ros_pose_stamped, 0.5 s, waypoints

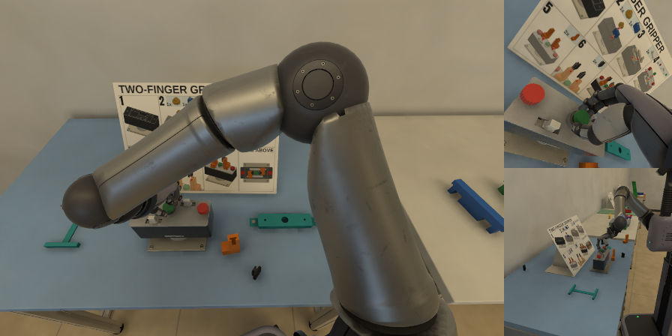R 427 57 120, 0 -1 -100, 80 -60 1, 17, tips 13 25 104, 20 54 105, 5 53 105, -8 36 47. Base. Head -20 49. Camera 124 -27 540, 62 -23 -75, -34 -94 0
pose: {position: {x: 0.4267, y: 0.0574, z: 0.1201}, orientation: {x: 0.895, y: 0.445, z: 0.000, w: 0.003}}
gripper: {position: 0.0165}
thumb: {thumb_x: 0.0128, thumb_y: 0.0246, thumb_z: 0.1039}
index: {index_x: 0.0197, index_y: 0.0541, index_z: 0.1051}
middle: {middle_x: 0.0045, middle_y: 0.0534, middle_z: 0.1048}
ring: {ring_x: -0.0083, ring_y: 0.0359, ring_z: 0.0471}
base: {forward: 0.0000, left: 0.0000, turn_left: 0.000}
head: {pan: -0.350, tilt: 0.850}

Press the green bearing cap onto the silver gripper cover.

pose: {position: {x: 0.4264, y: 0.0577, z: 0.1148}, orientation: {x: 0.895, y: 0.446, z: 0.000, w: 0.003}}
gripper: {position: 0.0016}
thumb: {thumb_x: 0.0147, thumb_y: 0.0406, thumb_z: 0.0984}
index: {index_x: 0.0181, index_y: 0.0446, index_z: 0.1022}
middle: {middle_x: 0.0045, middle_y: 0.0455, middle_z: 0.1018}
ring: {ring_x: -0.0083, ring_y: 0.0359, ring_z: 0.0470}
base: {forward: 0.0001, left: 0.0001, turn_left: 0.000}
